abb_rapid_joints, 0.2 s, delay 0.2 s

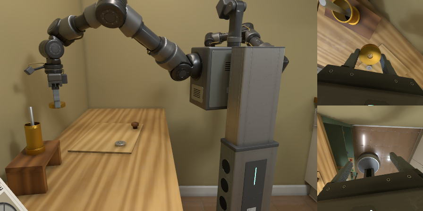R joints 121 13 -123 76 -73 35 150, 607 -181 1082, 0 0 -100, 0 -100 0, 110. L joints 31 133 -71 88 -60 37 161, 69 775 1078, 1 0 -100, 99 15 1, 60. Torso joints 728. Base. Camera -897 639 1283, 93 -28 -23, -28 -96 0
T_ROB_R: MoveAbsJ [121.0,12.6,-123.3,76.1,-72.5,35.4,150.0], vmax, fine, tool0;
T_ROB_R: g_MoveTo 110.0;
T_ROB_L: MoveAbsJ [31.2,133.3,-70.9,88.0,-59.6,37.2,161.0], vmax, fine, tool0;
T_ROB_L: g_MoveTo 59.6;
Set_torso [728.2];
Set_base [0.0,0.0,0.0];

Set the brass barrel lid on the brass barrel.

T_ROB_R: MoveAbsJ [121.1,12.5,-123.3,76.1,-72.6,35.4,150.1], vmax, fine, tool0;
T_ROB_L: MoveAbsJ [25.9,131.6,-77.4,64.7,-65.9,51.3,154.3], vmax, fine, tool0;
T_ROB_L: g_MoveTo 49.6;
